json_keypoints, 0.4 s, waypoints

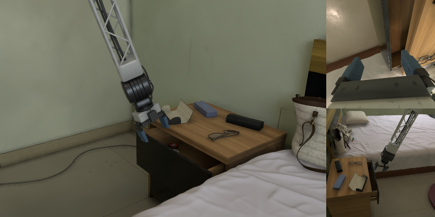R 836 252 199, 35 -2 -93, 83 47 30, 94. Camera 698 -898 720, 14 93 -35, 99 -14 1
{"arm": {"points": [793.7, 254.4, 310.9, 789.0, 224.8, 181.5, 883.4, 278.5, 216.0]}}

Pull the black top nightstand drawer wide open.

{"arm": {"points": [816.1, 251.3, 257.8, 811.4, 221.7, 128.4, 905.9, 275.4, 162.9]}}
